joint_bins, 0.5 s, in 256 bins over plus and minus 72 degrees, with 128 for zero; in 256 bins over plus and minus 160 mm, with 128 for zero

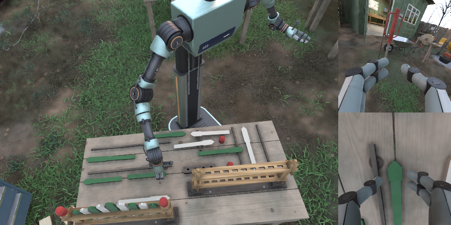R joints -6 40 65 45 -65 12, 338 -543 50, 1 1 -100, 87 -50 0, 47, tips 0 -33 146, 12 32 147, -12 32 147. L joints -58 60 59 -120 -59 -52, 225 741 259, 94 28 -19, 32 -92 24, 24, tips 0 21 146, 12 -20 147, -12 -20 146. Torso joints 873. Base. Camera 799 -676 1323, -50 26 -82, 56 83 -8

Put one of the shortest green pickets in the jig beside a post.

137 121 110 123 135 118 55 128 136 127 128 121 128 128 121 128 128 128 128 128 128 128 50 128 128 128 128 128 128 128 128 128 128 128 128 128
